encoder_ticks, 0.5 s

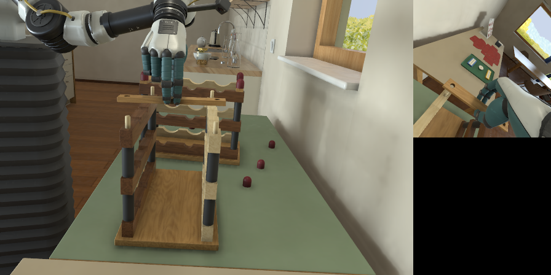R joints 41 44 59 -4 -98 75, 422 -689 327, 0 0 -100, -25 -97 0, 19, tips 15 29 124, 24 63 125, 6 63 125, -10 38 59, -21 40 53. Torso joints 441. Base. Camera 310 -1295 455, 28 91 -32, 96 -27 7
2512,2545,2715,1999,934,2901,19,15,29,124,24,63,125,6,63,125,-10,38,59,-21,40,53,441,0,0,2048

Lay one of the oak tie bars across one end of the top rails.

2511,2534,2682,1991,961,2890,4,16,46,119,23,56,122,6,53,121,-10,38,59,-21,40,54,441,0,0,2048
